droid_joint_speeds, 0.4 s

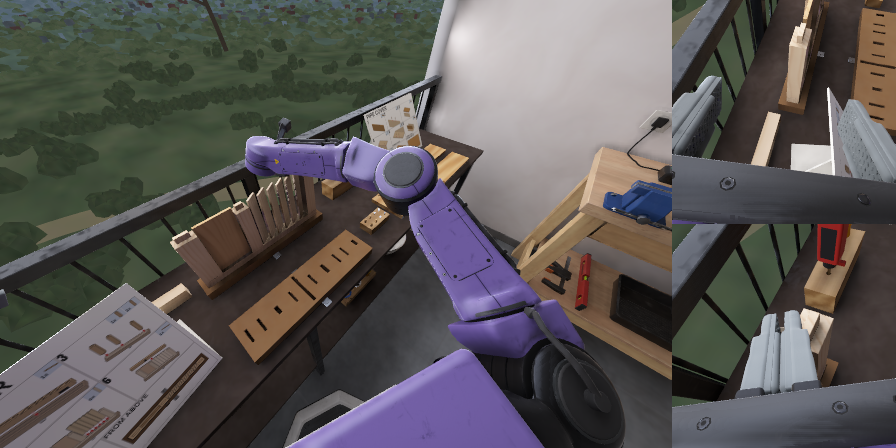R joints 109 7 58 55 42 83 67, 762 -162 1090, 68 -47 -57, -57 -82 0, 5. L joints 125 98 74 102 111 80 -82, 490 396 1178, 52 -69 -49, -84 -53 -15, 94. Torso joints 768. Base. Camera 123 -31 1483, 62 -27 -73, -40 -92 0

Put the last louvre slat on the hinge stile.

[-0.03, 0.00, -0.01, 0.02, -0.02, -0.01, 0.05, 1.00, 0.00, 0.00, 0.00, 0.00, 0.00, 0.00, 0.00, 0.00, 0.000, 0.000, 0.000, 0.000]
